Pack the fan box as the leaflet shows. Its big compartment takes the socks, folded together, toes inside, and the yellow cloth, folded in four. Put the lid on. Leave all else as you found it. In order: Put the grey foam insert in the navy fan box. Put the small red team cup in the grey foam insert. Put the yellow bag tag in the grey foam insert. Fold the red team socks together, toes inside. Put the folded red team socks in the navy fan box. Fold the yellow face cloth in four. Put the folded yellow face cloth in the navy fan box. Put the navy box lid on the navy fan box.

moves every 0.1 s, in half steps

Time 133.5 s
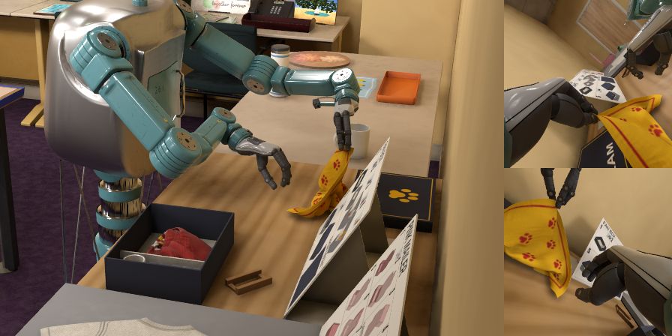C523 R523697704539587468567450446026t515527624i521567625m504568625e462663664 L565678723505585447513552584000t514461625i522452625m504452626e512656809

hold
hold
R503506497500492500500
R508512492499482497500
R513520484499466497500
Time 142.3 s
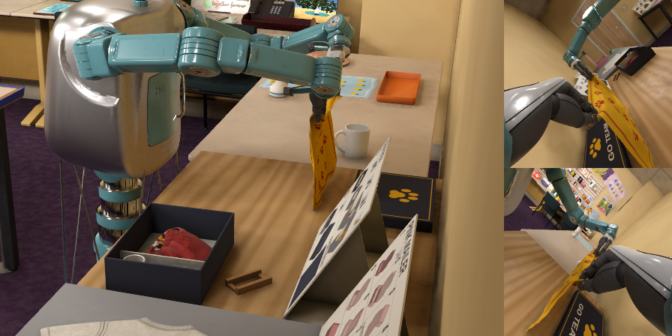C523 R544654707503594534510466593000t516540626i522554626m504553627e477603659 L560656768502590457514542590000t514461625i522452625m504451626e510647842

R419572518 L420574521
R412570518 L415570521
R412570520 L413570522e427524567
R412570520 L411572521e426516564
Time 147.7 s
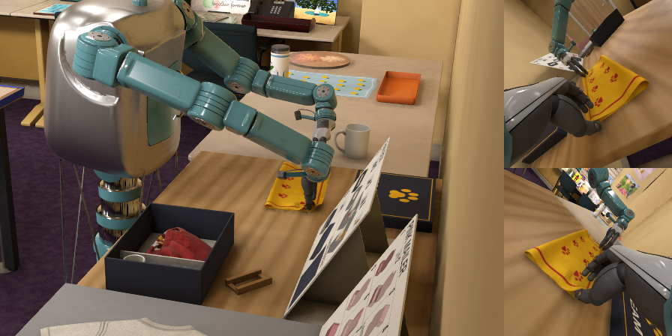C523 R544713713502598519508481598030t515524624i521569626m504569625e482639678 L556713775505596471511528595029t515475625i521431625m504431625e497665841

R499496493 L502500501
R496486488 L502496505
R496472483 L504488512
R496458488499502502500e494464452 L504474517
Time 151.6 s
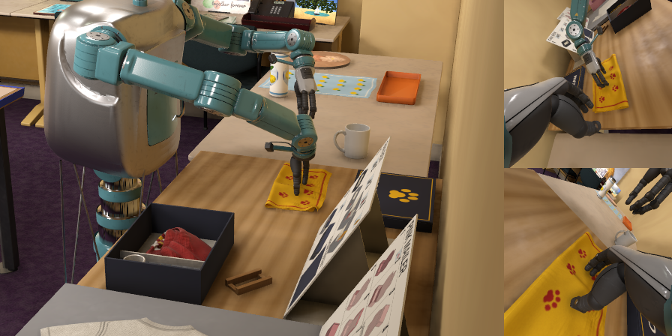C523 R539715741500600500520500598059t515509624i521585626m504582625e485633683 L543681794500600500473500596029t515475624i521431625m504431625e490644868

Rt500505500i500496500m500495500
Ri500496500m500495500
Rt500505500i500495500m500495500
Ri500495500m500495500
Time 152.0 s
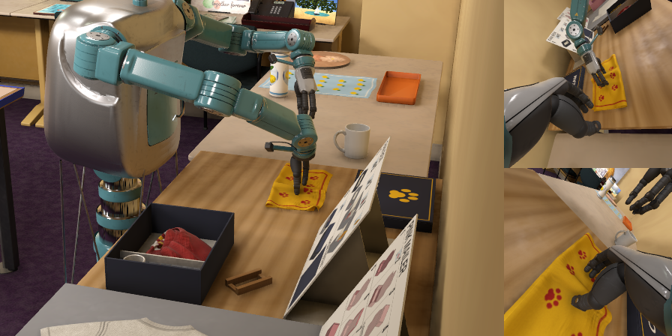C523 R539715741500600500520500598051t515512624i521581626m504577625e485633683 L543681794500600500473500596029t515475624i521431625m504431625e490644868

Rt500505500i500495500m500495500
Ri500495500m500495500
Rt500505500i500495500m500495500
Rt500505500i500494500m500496500
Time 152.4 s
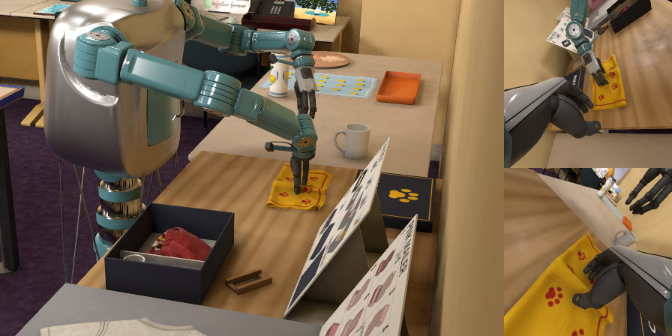C523 R539715741500600500520500598042t515516624i521576626m504571625e485633683 L543681794500600500473500596029t515475624i521431625m504431625e490644868

Rt500505500i500494500m500496500
Rt500505500i500494500m500496500
Rt500505500i500493500m500496501
Rt500505500i500493500m500496501
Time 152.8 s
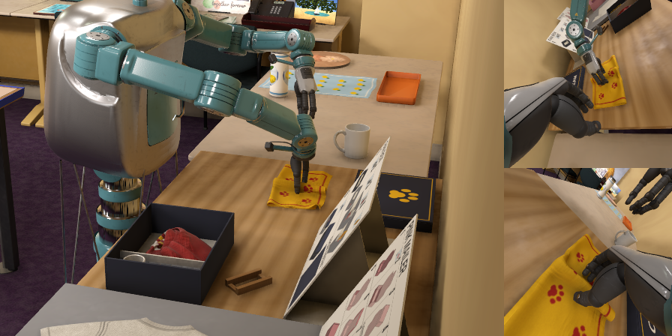C523 R539715741500600500520500598033t515520625i521570626m504566626e485633683 L543681794500600500473500596029t515475624i521431625m504431625e490644868

Rt500506500i500493500m500495500
Rt500506500i500492500m500494500
Rt500506500i500492500m500494500
Rt500506500i500492499m500494500
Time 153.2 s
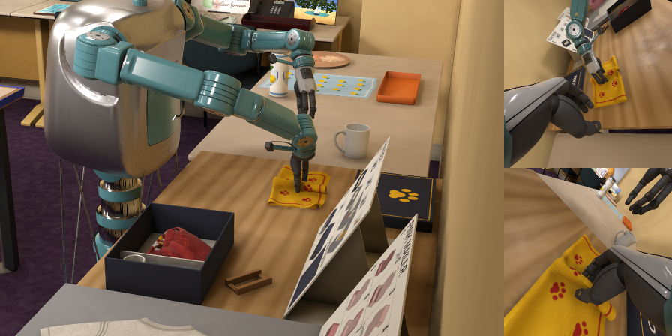C523 R539715741500600500520500598019t515526625i521561626m504559626e485633683 L543681794500600500473500596029t515475624i521431625m504431625e490644868

Rt500507500i500492499m500494500
Rt500507499i500492499m500494499
Rt500507500m500494500
Rt500507500i500494500m500495500
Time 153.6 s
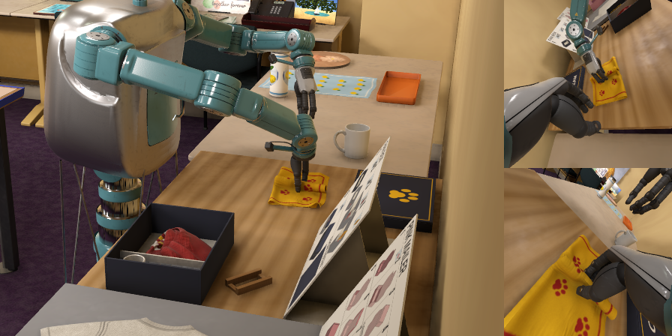C523 R539715741500600500520500598006t515531625i521553626m504551626e485633683 L543681794500600500473500596029t515475624i521431625m504431625e490644868

Rt500507500i500495500m500495500
Rt500503499i500494498m500496499
Rt501510497i499495498
Rt502516495i499492497m501495498
Rt502521493i498489496m501494497
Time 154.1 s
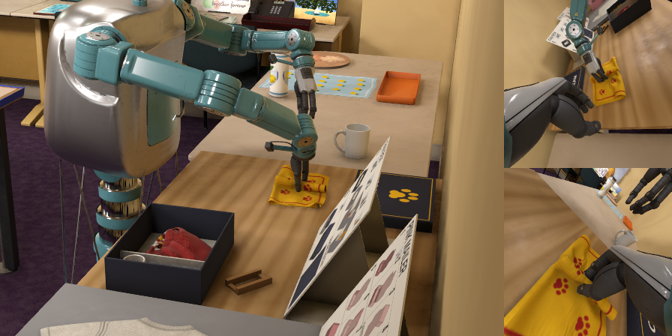C523 R539715741500600499520501598000t515534625i521549625m504548625e485633683 L543681794500600500473500596029t515475624i521431625m504431625e490644868

hold
hold
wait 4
R500494500
R500478500
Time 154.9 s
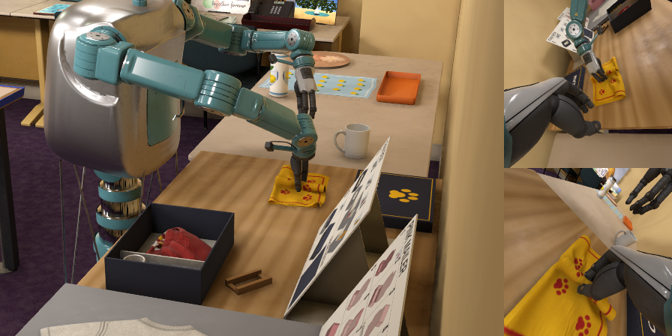C523 R539715741500600500520501598000t514534625i519548625m504548625e485633683 L544681794500600500473500596029t515475624i521431625m504431625e490644868

R500450500
R500428500
R500414500
R500412500
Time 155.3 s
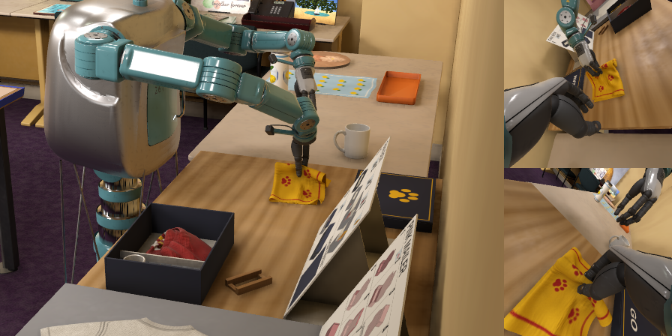C523 R539701741500600500520500598000t514534625i519548625m504548625e486622679 L544681794500600500473500596029t515475624i521431625m504431625e490644868

R500410500
R498410499
R490414492
R480420481
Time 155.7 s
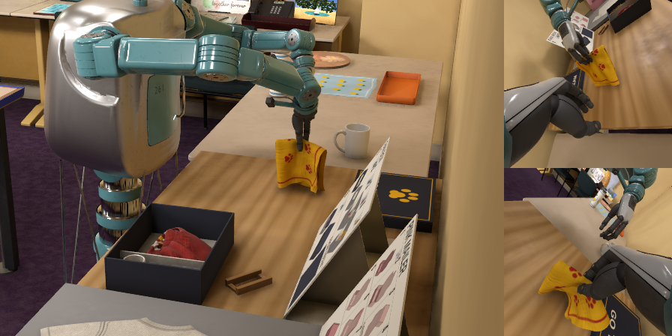C523 R538683741500600500520500598000t514534625i519549625m504548625e484609675 L544681794500600500473500596029t515475624i521431625m504431625e490644868

R463428463
R451436447
R443442439
R443448439
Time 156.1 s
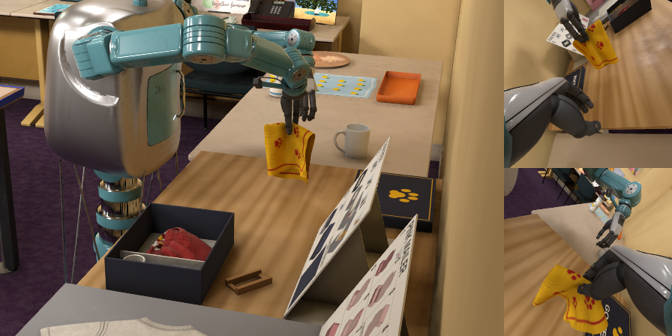C523 R529669731500600500520500598000t514534625i519549625m504548625e477596662 L544681794500600500473500596029t515475624i521431625m504431625e490644868

R456460454
R471476471
R486490486
hold
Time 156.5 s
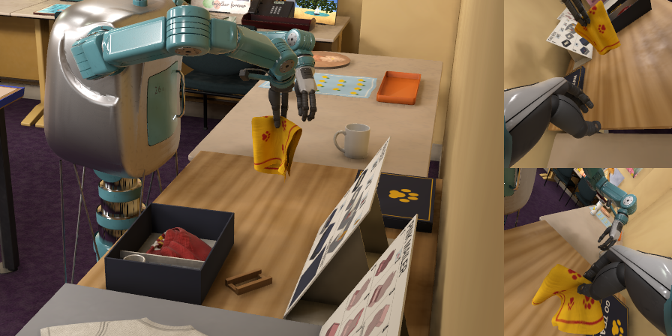C523 R522663724500600500520500598000t514534625i519549625m504548625e470591655 L544681794500600500473500596029t515475624i521431625m504431625e490644868

hold
hold
hold
hold
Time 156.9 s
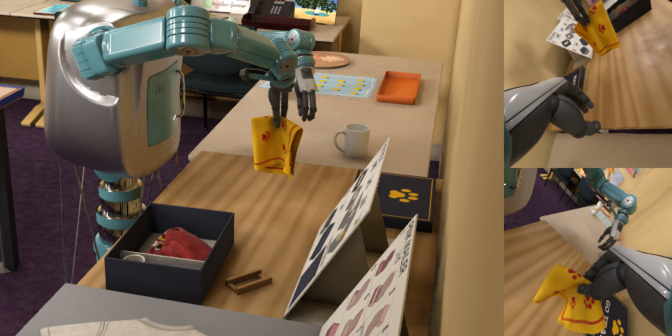C523 R522663724500600500520500598000t514534625i519549625m504548625e470591655 L544681794500600500473500596029t515475624i521431625m504431625e490644868

hold
hold
hold
hold
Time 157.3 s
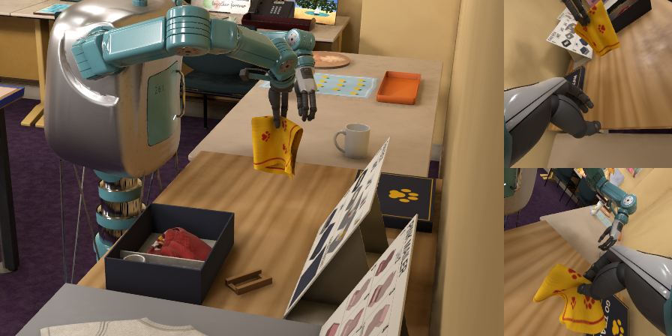C523 R522663724500600500520500598000t514534625i519549625m504548625e470591655 L544681794500600500473500596029t515475624i521431625m504431625e490644868

hold
hold
hold
hold
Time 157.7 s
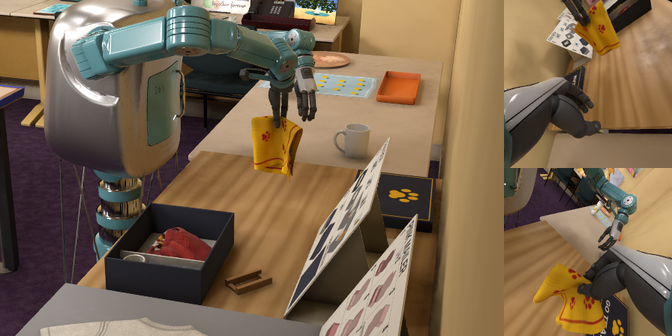C523 R522663724500600500520500598000t514534625i519549625m504548625e470591655 L544681794500600500473500596029t515475624i521431625m504431625e490644868

hold
hold
hold
hold
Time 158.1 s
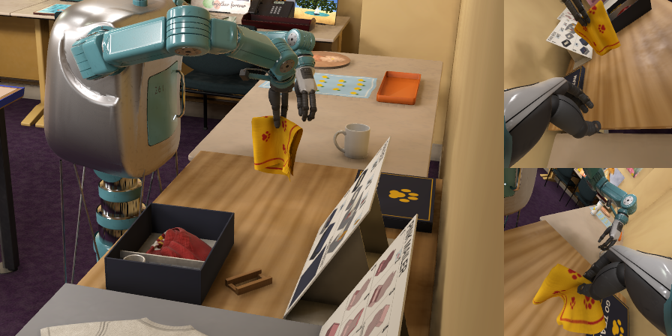C523 R522663724500600500520500598000t514534625i519549625m504548625e470591655 L544681794500600500473500596029t515475624i521431625m504431625e490644868

hold
hold
hold
hold
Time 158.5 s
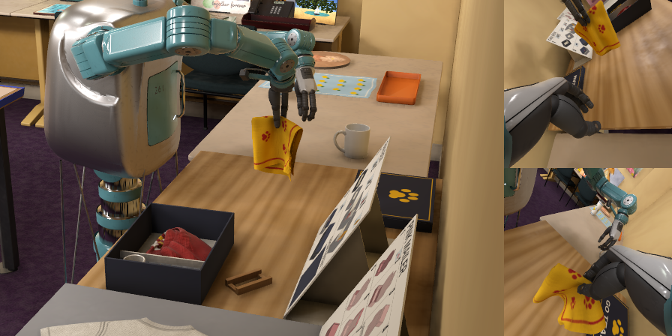C523 R522663724500600500520500598000t514534625i519549625m504548625e470591655 L544681794500600500473500596029t515475624i521431625m504431625e490644868

hold
hold
hold
hold
hold
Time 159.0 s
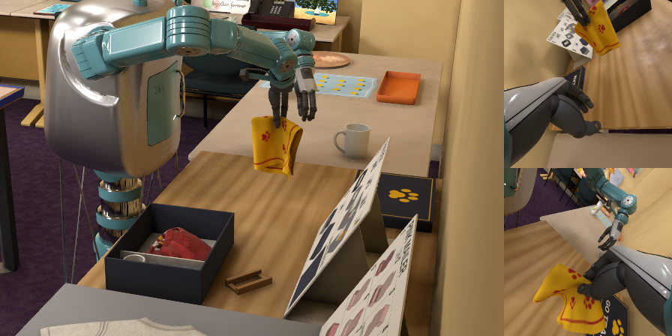C523 R522663724500600500520500598000t514534625i519549625m504548625e470591655 L544681794500600500473500596029t515475624i521431625m504431625e490644868

R489498489
R476500475
R456500454
R438502435
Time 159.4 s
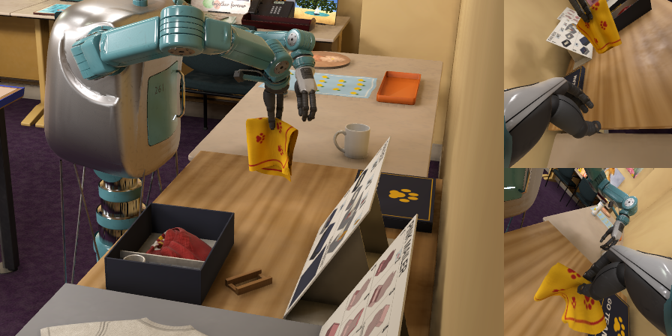C523 R517663719500600500520500598000t514534625i519549625m504548625e466590650 L544681794500600500473500596029t515475624i521431625m504431625e490644868

R428502424500502500500
R425502421
R423500420
R423500420e402526433
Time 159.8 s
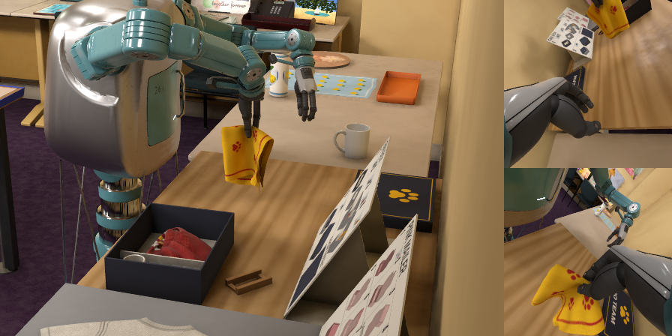C523 R502663703500600500521500598000t514534625i519549625m504548625e448590635 L544681794500600500473500596029t515475624i521431625m504431625e490644868

R423502420e395548435
R423502420e391558444
R424502418e387566455
R425502419
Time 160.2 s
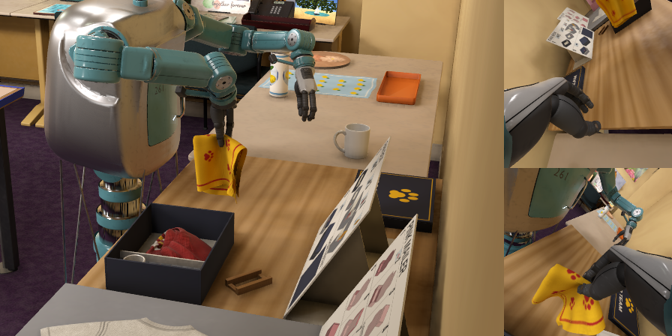C523 R486663686501600500521500598000t514534625i519549625m504548625e425601623 L544681794500600500473500596029t515475624i521431625m504431625e490644868

R428508418499500502500
R434514418502500501500
R450528418509500499500
R465542418513500499500
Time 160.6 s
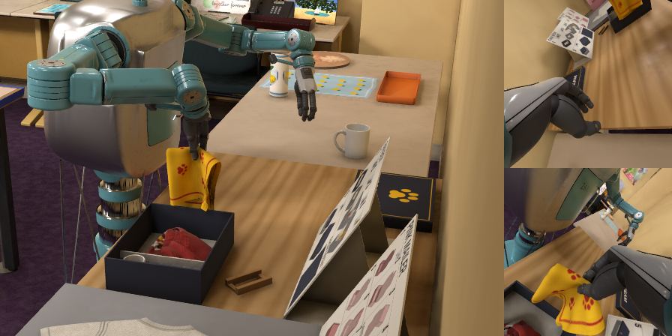C523 R472666670501600504521496598000t514534625i519549625m504548625e403613621 L543681794500600500473500596029t515475624i521431625m504431625e490644868

R476554416514500497500
R482560419516500498500
R484562420518500499500
R484562420519500497500
